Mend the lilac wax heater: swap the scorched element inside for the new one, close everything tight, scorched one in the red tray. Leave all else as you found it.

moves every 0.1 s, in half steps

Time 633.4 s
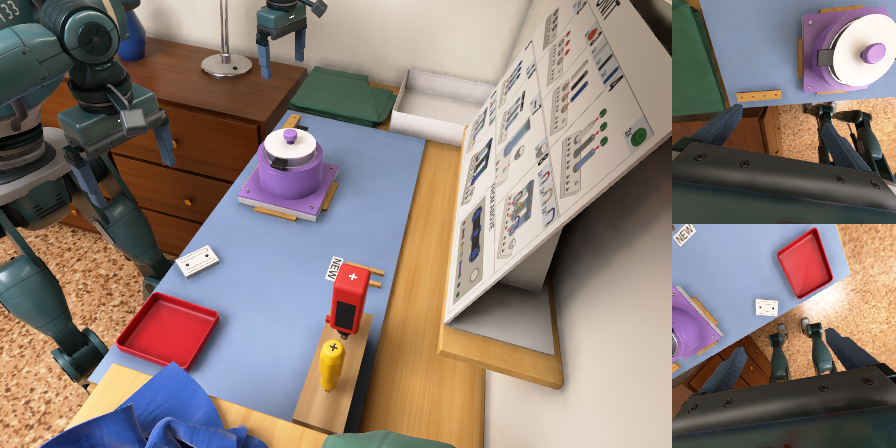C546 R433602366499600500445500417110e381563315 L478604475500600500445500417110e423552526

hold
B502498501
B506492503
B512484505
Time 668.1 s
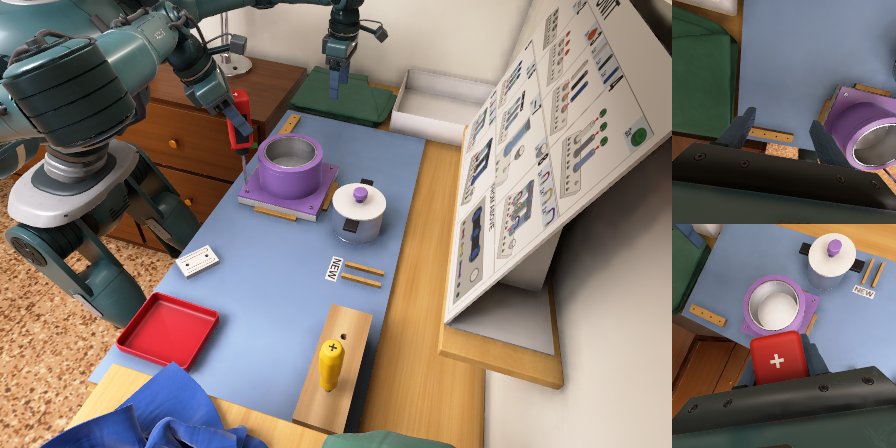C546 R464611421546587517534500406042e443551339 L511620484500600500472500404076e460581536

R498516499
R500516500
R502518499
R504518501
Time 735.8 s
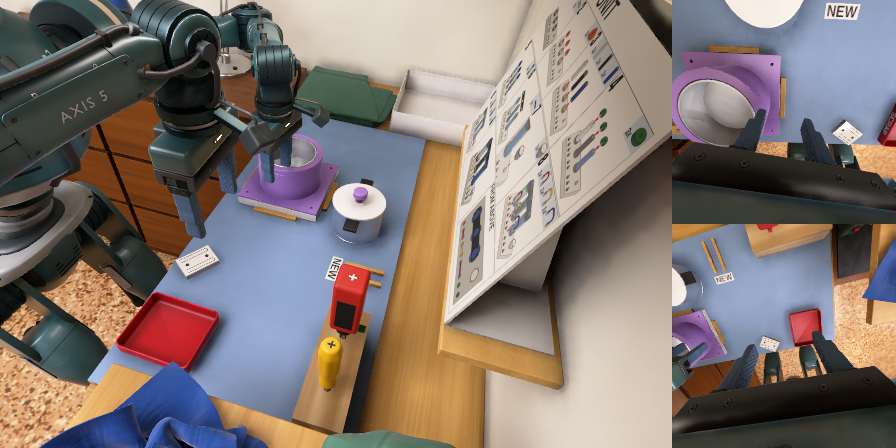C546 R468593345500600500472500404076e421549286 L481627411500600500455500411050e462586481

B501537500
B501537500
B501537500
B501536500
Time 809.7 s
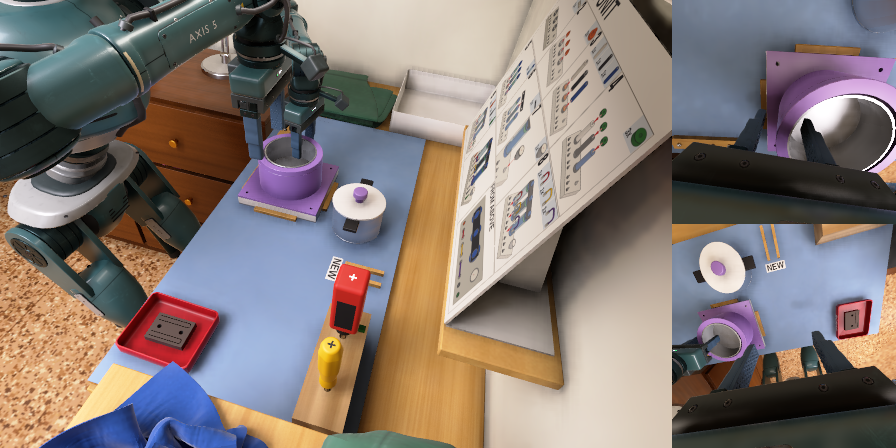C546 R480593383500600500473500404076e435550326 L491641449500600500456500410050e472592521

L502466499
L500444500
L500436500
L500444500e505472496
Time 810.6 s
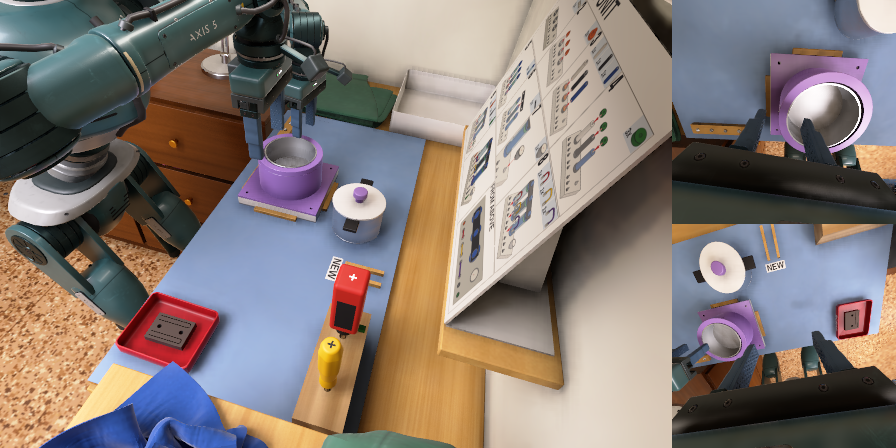C546 R480593383500600500473500404076e435550326 L491627449500600500456500410050e473586520

B500497500
B500492500
B500487500
B500482500
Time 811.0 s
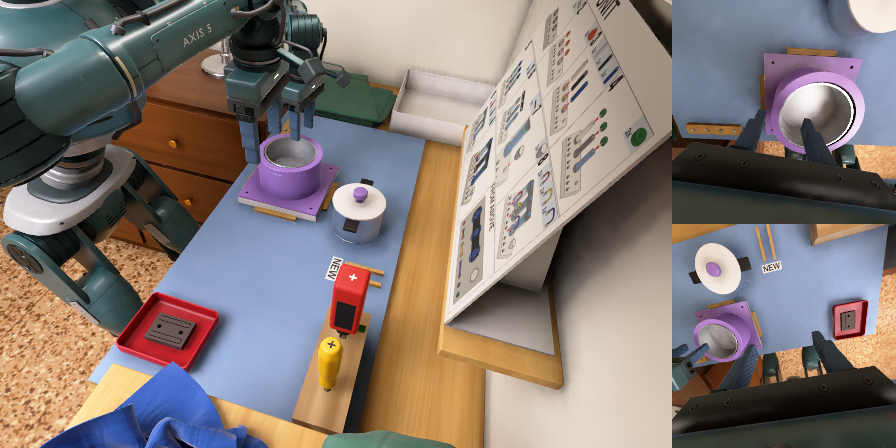C546 R479593380500600500473500404076e434550323 L490627445500600500456500410050e472586517

B500478500
B500474500
B500471499
B500468499
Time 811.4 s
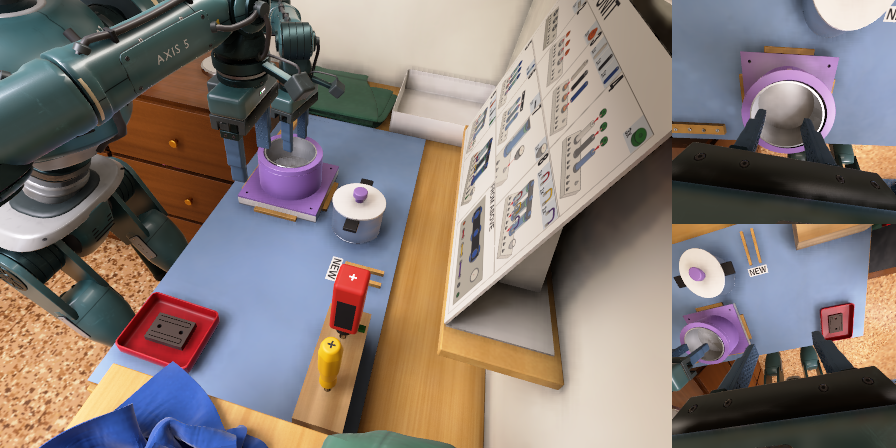C546 R476593368500600500473500404076e431550312 L487627434500600500456500410050e469586507

B500466500
B500464500
B500464500
B500463500
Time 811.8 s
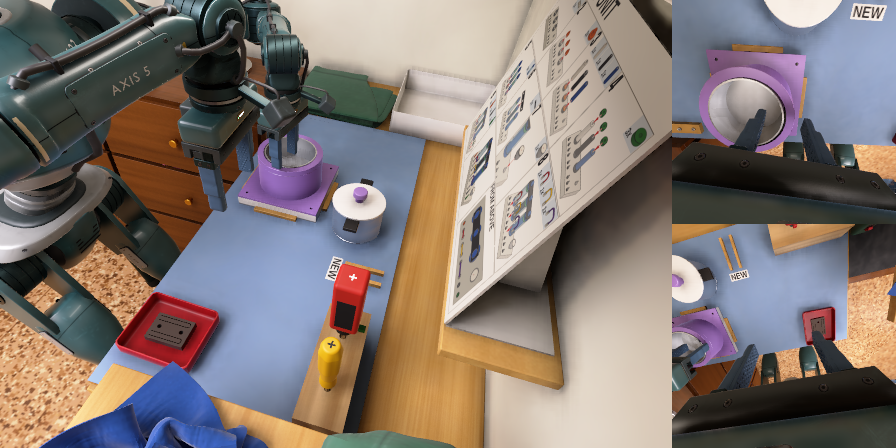C546 R472593355500600500473500404076e426550297 L483627421500600500456500410050e465586492

B500463500
B500464499
B500467499
B500469500
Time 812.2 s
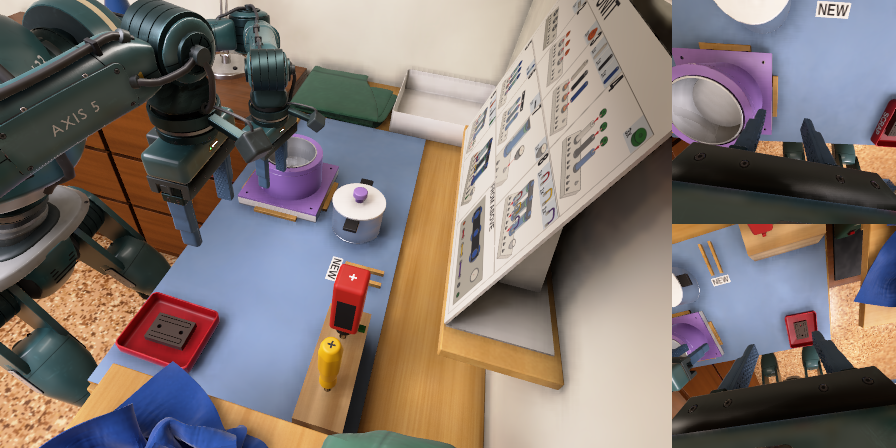C546 R467593338500600500473500404076e422550282 L478627404500600500456500410050e461586477

B500471500
B500474500
B500478500
B500483500
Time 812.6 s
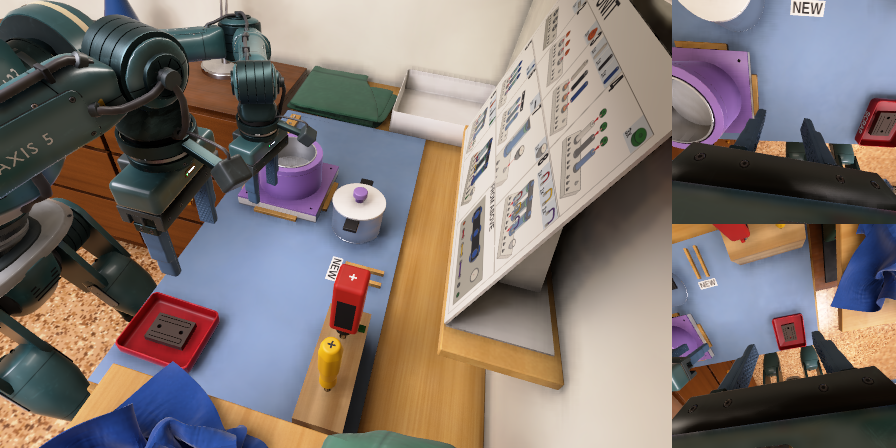C546 R464593328500600500473500404076e419550271 L475627393500600500456500410050e458586466

B500488500
B500492500
hold
hold
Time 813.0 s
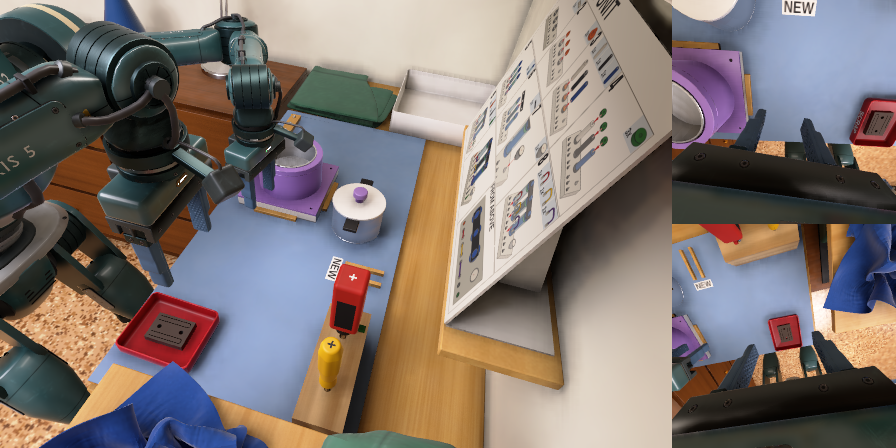C546 R463593325500600500473500404076e417550267 L475627391500600500456500410050e457586462

hold
hold
hold
L500488535500492500470
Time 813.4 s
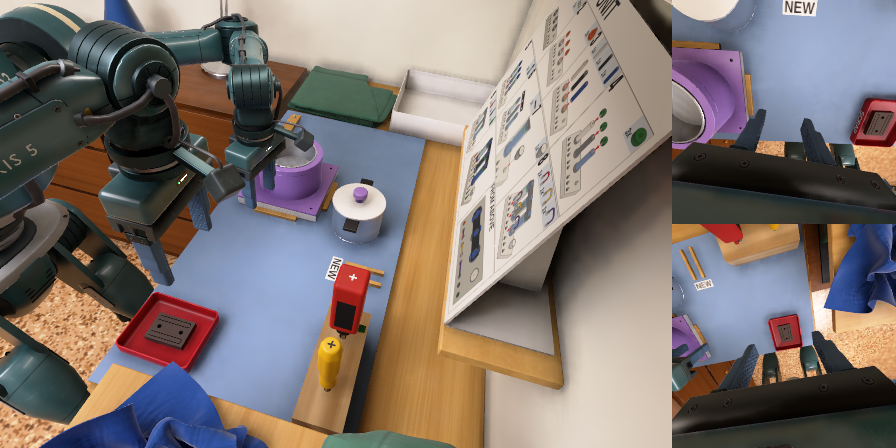C546 R463593325500600500473500404076e417550268 L475627391500600500456500410050e457586462

L501478575500486500500
L502484598500490500500
L501496602500496500500
L499500604
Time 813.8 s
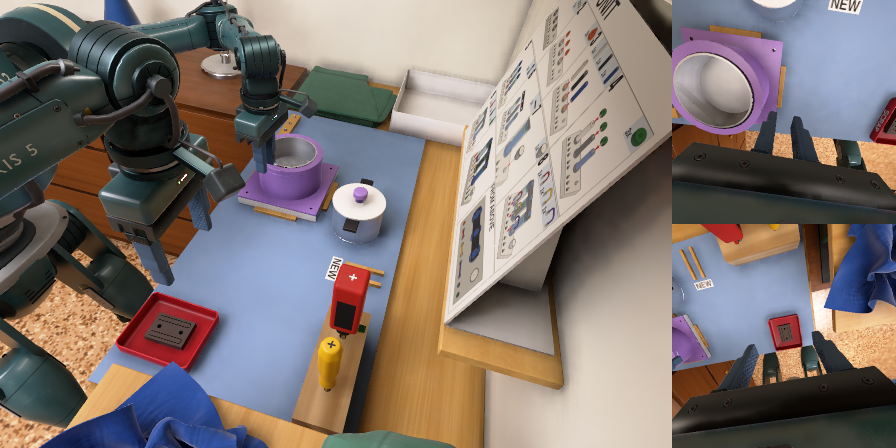C546 R463593325500600500473500404076e417550268 L475624413500600500462500407020e444584477

L500498606500498500500
L500498606
L500500606502498501500
L500500606
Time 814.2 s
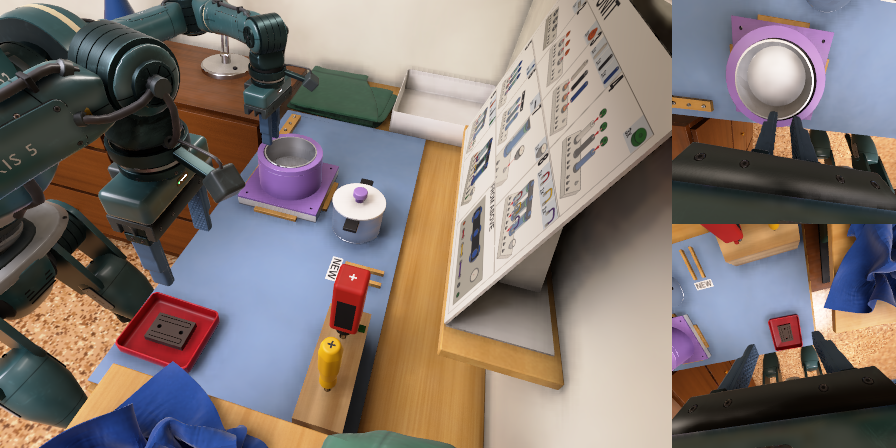C546 R463593325500600500473500404076e417550268 L475624435500600500463500407020e427582489

L500500606500498500500
L500500606500498500500
L500500606502498499500
L502500606502498499500
